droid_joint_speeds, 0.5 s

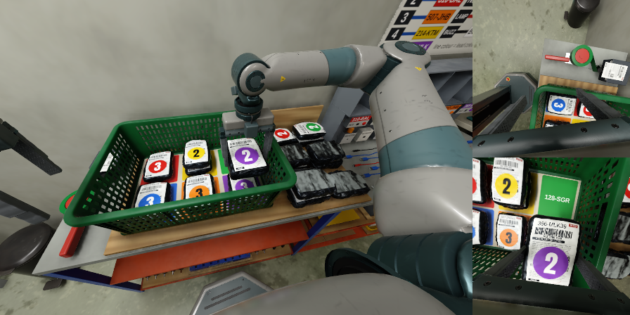R joints 105 42 -92 127 -76 90 91, 463 -167 216, -1 -1 -100, -11 -99 1, 121. L joints 105 63 -79 126 -70 105 -12, 447 321 288, 1 -1 -100, 98 19 0, 128. Torso joints 628. Base. Head -18 46. Camera 132 -23 595, 66 -22 -72, -31 -95 0

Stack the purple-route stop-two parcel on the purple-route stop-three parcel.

[-0.18, 0.00, -0.13, 0.04, -0.26, -0.12, 0.04, 0.14, -0.04, 0.35, 0.06, -0.22, -0.11, 0.17, -1.05, 0.00, -0.001, 0.000, 0.000, 0.000, 0.00, 0.00]
